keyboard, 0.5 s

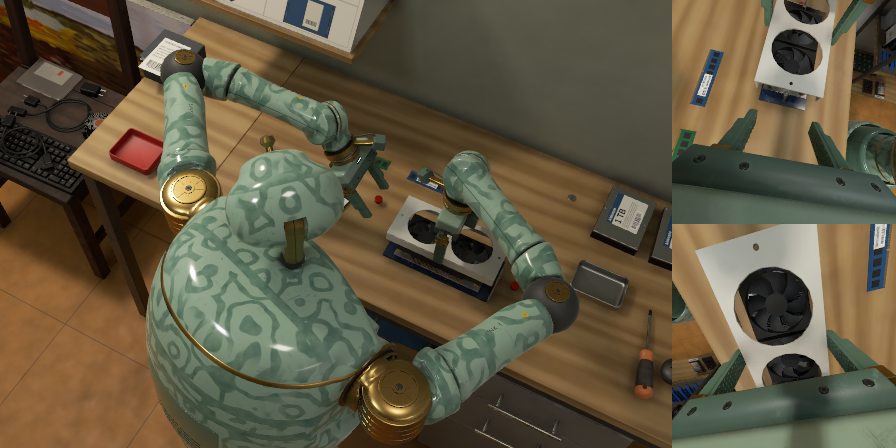R 266 1325 858, 0 100 0, 47 0 88, 108. L 111 1309 940, 51 82 -27, -46 -1 -89, 72. Base. Camera 1419, 2 83 56, 100 -2 0

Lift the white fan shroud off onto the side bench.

R> d7 r9 s7 x6
